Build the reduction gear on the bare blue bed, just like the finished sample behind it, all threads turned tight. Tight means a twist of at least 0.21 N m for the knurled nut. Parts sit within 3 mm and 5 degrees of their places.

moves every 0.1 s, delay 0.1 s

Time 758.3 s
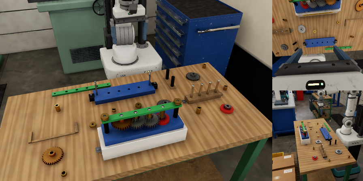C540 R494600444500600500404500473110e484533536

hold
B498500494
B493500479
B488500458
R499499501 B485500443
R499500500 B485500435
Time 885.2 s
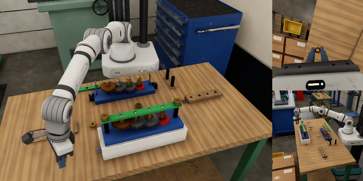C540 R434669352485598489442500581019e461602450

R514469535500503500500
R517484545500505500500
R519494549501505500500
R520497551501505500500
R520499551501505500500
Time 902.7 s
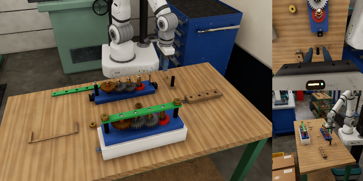C540 R535652473499600500474500596034e491535530

R524517504
R509521502
R502518501
R500513500
R500509500
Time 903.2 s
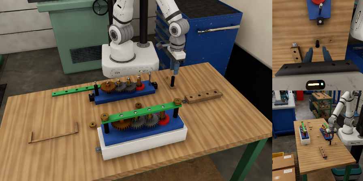C540 R549660477500600500474500596034e500537524

R500505500
R500502500
hold
hold
R500510500
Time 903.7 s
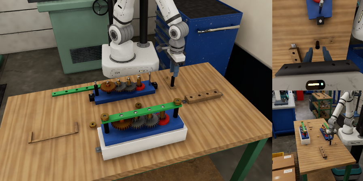C540 R549663477500600500474500596034e501538522

R500521500
R501524499
R500520500500500500466
R499513501
R500507500
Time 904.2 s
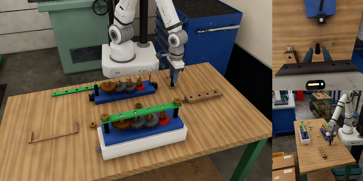C540 R549673477500600500474500596034e506541517

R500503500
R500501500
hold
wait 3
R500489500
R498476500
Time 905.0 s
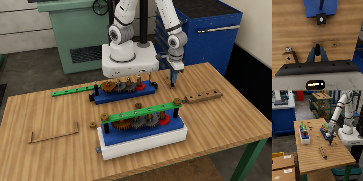C540 R549674477500600500474500596018e508541516

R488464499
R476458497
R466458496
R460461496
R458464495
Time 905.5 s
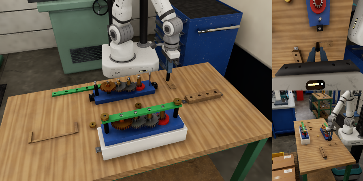C540 R540656475501600500474500596004e493535528

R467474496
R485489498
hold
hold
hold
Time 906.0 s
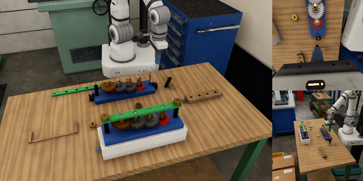C540 R527645474501600500474500596000e483534538

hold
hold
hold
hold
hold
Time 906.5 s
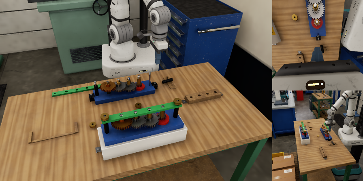C540 R527645474500600500474500596000e483534538

hold
hold
R506503505500500501532
R513509510498499505500
R516519513494495520500
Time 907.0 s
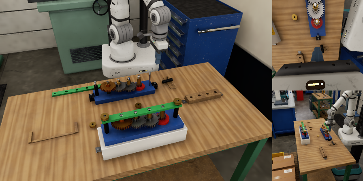C540 R527645474500600500474500596000e484534538

R516526514490492534500
R519532513487492537500
R519535513486493532500
R515534511490495521500
R510531508
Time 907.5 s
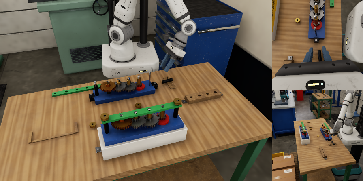C540 R537660482451585480462500592032e512541525

R505524504500500501500
R502516502
R501510501
R500506501
R500503500
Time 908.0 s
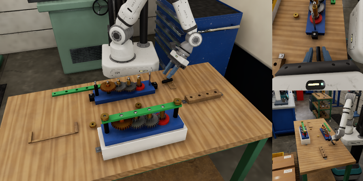C540 R540672484444580476460500592032e526547521

hold
hold
hold
R500508500500500500496
R500515500
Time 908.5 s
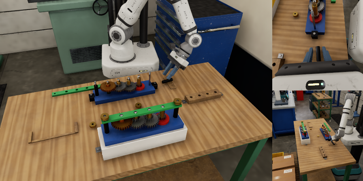C540 R540673485445580476460500592032e526548521

R500516500
R500513500
R500510500
R500506500
hold
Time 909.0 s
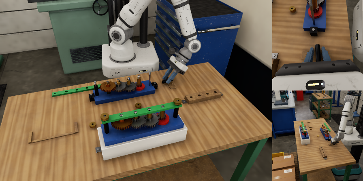C540 R540680484445580476460500592028e532552518

hold
R500500500500500500472
hold
hold
hold
hold
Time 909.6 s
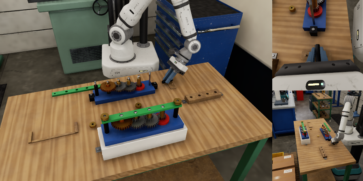C540 R540681485445580476460500592016e532552518

hold
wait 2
R500490500
R499479499
R496466498
R494460496501497498500
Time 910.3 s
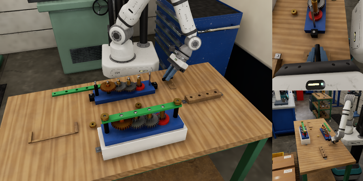C540 R540675484445580476460500592016e529550519

R494467493505483491500
R495479492511468484500
R496486494514464484500
R497488496514466486500
R498490497514468489500
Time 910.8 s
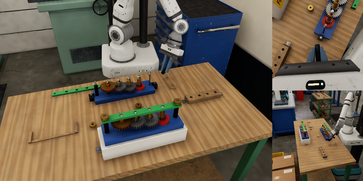C540 R537662481471592472429499570016e502537529

R497491498515470492500
R497493499516471494500
R497493499517470495500
R495494500519467497500
R494494501521465499500
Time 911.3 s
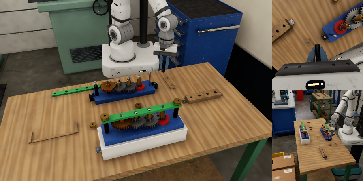C540 R536657480498600492402500521016e489534533

R492494501523462503500
R489493500524458506500
R487492499524456510500
R485491498522455514500
R483491495520455518500
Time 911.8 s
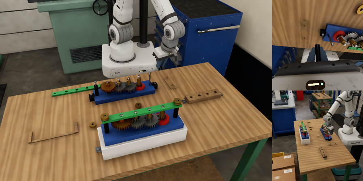C540 R530653480477592532418499442016e498538519

R481491492517456522500
R480491489512456524500
R480491486508457524500
R484495488504469518500
R490502492501486509500
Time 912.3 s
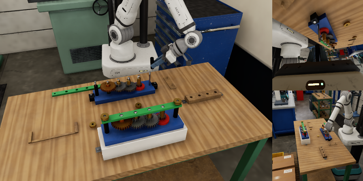C540 R519648475424564511485500401016e514545512

R495506496500496502500
R498505499
hold
hold
R500500500
R500502500
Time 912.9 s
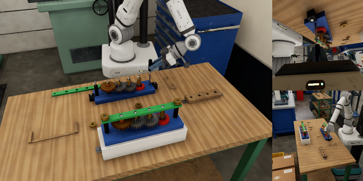C540 R518650473421561506492500400016e516546511

R500503500
R499504500
R500505501
R500505500
R500505500
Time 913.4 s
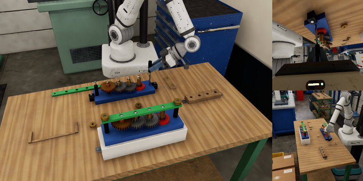C540 R517653473421561506492500400016e517547510

R500505500
R500498500
hold
hold
hold
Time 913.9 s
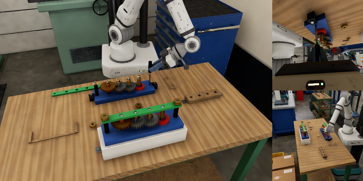C540 R517653473421561506492500400016e518547510

hold
hold
hold
R500501501
hold
R499500501
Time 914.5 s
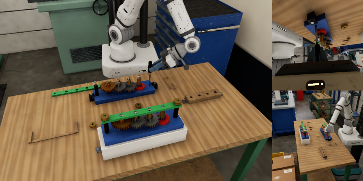C540 R517653473421561506492500400016e518547510

R499500500
R499500499
R499500499
hold
R500500499
hold
R501500500
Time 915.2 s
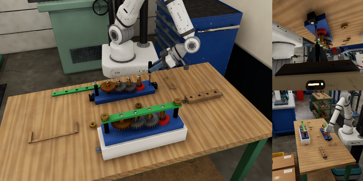C540 R517653473421561506492500400016e518547510

hold
hold
R500499501
R499500501
R499502500
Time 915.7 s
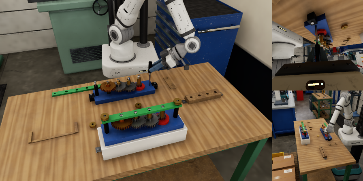C540 R518653473421561506492500400016e518547510

R500503499
R500504500
R500504500
R500504500
R500504500
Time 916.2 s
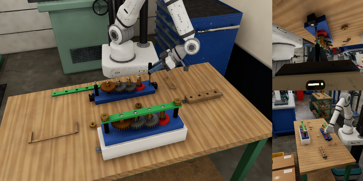C540 R517655473421561506492500400016e519548509

R500504500
R500504500
hold
hold
hold
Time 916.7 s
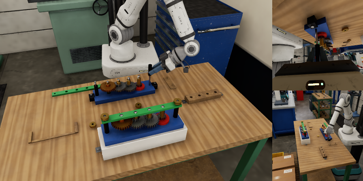C540 R517657473421561506492500400016e520549508

R500509500
R500518500
R500525500
R499527500
R500525500
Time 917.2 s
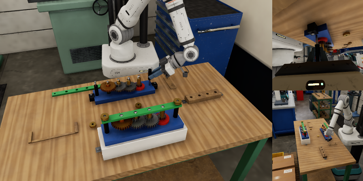C540 R517666473421561506492500400016e523552505

R500521500
R499514500
R500508500
hold
hold
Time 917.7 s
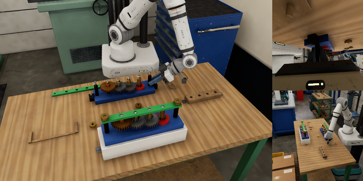C540 R517674473421561506492500400016e529557500

R500501500500500500514
hold
hold
hold
R499498500
R500489500
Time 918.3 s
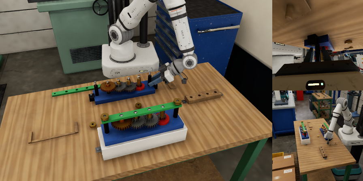C540 R517674473421560506492500400030e529558500

R500477500500500500512
R499463500
R498452500
R495448500
R491450501500501500500
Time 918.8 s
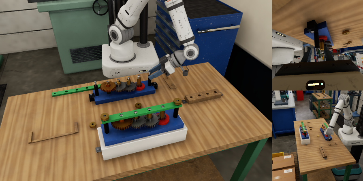C540 R517659473421561506492500400042e521550507

R483463502500508498500
R475479503500518495500
R465497504498531491500
R458509505495541488500
R455513505492547487500
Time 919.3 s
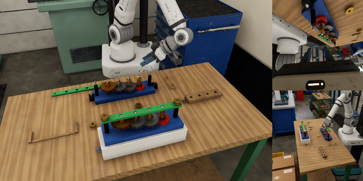C540 R506644474430567525466500406042e504541513

R456513503489548488500
R456514502487548491500
R455514500486548493500
R454513497484548496500
R453513496483548499500
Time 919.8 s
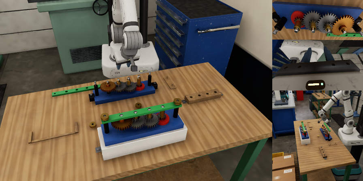C540 R482651476484586549405500469042e483538515

R452513496484548502500
R450512495484548505500
R449512494485548508500
R447512494487548510500
R446512494489547513500
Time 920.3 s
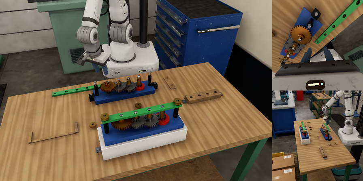C540 R455658473513597519418500557042e472536524

R446513496491545514500
R455517497494532511500
R466522498498518507500
R481527498500507503500
R494527499
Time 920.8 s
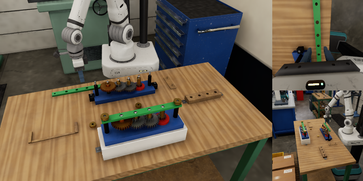C540 R430667472501600500473500596042e464537521

R500522500
R501515500
R501509500
R501505500
hold
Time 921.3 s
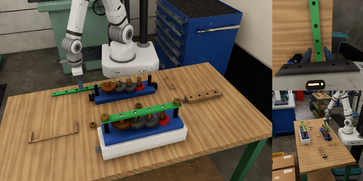C540 R428677471500600500474500596042e458541513

hold
hold
R500507500
R501513501
R501513501
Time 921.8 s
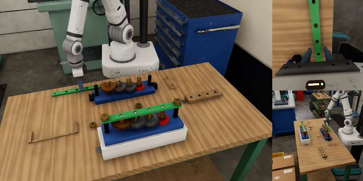C540 R428680472500600500473500596042e457541512

R500509501499500501460
R500506501500500500460
R500504500500500500460
R500502499500500500460
hold
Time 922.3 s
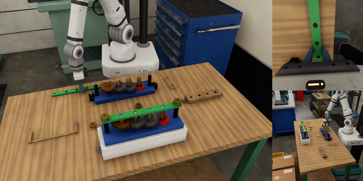C540 R428684472500600500473500596027e455543509

hold
hold
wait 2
R502489500
R505477500
R515467498
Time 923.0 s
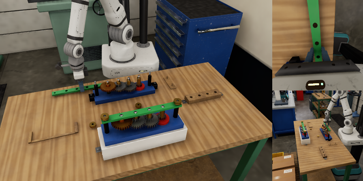C540 R429681472500600500473500596026e456542510

R525461496
R535462495
R542468495
R546474494
R548476493
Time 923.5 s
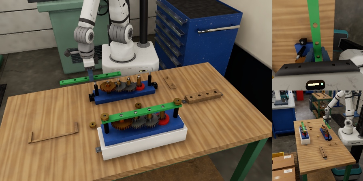C540 R446662469499600500473500596026e471535526

R550477493
R550479493
R550482492
R548486492
R541495494
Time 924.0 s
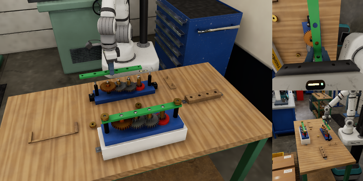C540 R473651465499600500473500596026e479534537

R531504495
R518509496
R508510498
R503508500
R501505500
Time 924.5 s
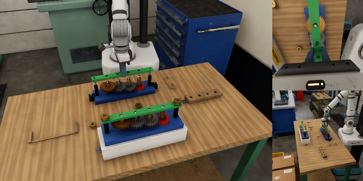C540 R484654464500600500473500596026e480534534

R500502500
hold
hold
R500501500
R500503500
R500504500
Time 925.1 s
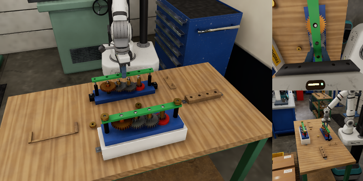C540 R485655463500600500473500596026e480534532

R500505500
R500505500
R500505500
R500505500
R500505500
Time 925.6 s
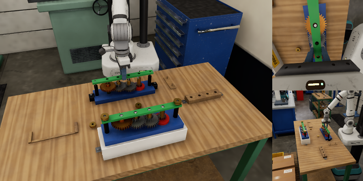C540 R485659464500600500473500596026e481534530

R500505500
R500505500
R500505500
R500506500
R500499500500500500500
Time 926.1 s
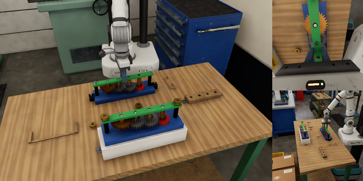C540 R485661463501600500473500596026e481535527

hold
hold
hold
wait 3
R500500500499499501500
R500501499
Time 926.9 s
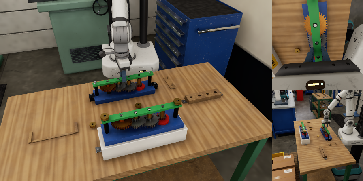C540 R485661463501600500473500596026e481535527

hold
R501500500
hold
R501499501
R500499501
hold
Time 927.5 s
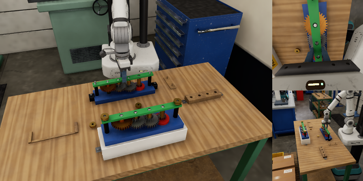C540 R485662464500600499473500596026e481535528

R499500500
hold
hold
R500499499
hold
R501500499500500500500
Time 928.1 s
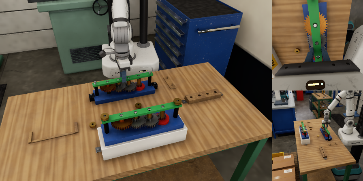C540 R484662464500600499473500596026e481535527

hold
R500501500
R500502500
R500503500
hold
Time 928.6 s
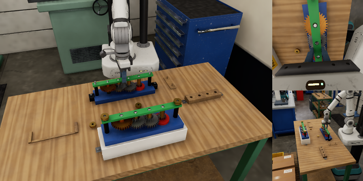C540 R484662463499600499473500596026e481535527

hold
R500499500500500500500
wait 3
R500500500500500500512
hold
hold
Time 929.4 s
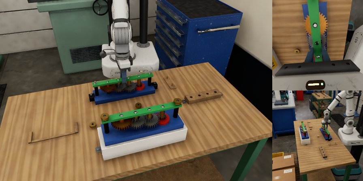C540 R484662463499600499473500596029e481535527

hold
R500498500
R500489500500500499500
R500479500500500499508
R498473498
